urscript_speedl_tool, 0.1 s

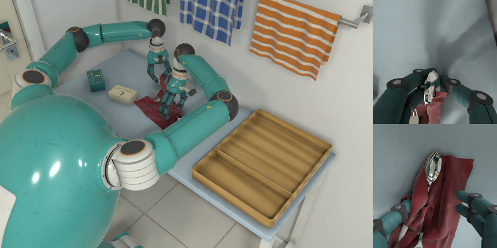R -47 937 1078, -20 96 -21, -61 -29 -74, 65, tips 0 -42 146, 12 40 147, -12 40 147. L -106 940 1288, 1 100 -1, 94 -1 35, 0, tips 0 13 145, 12 -5 146, -12 1 144. Base. Camera 966, 1 68 73, 100 -1 0

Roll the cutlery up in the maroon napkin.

speedl(in_tool([0.000, 0.000, 0.000, 0.00, 0.00, 0.00]), a=5) # right
rq_move(125) # right
set_thumb([0.000, 0.000, 0.000]) # right
set_index([0.000, 0.000, 0.000]) # right
set_middle([0.000, 0.000, 0.000]) # right
speedl(in_tool([0.017, 0.001, 0.000, -0.03, 0.00, 0.02]), a=5) # left
rq_move(255) # left
set_thumb([0.000, 0.000, 0.000]) # left
set_index([0.000, 0.000, 0.000]) # left
set_middle([0.000, 0.000, 0.000]) # left
set_base([0.000, 0.000, 0.00])
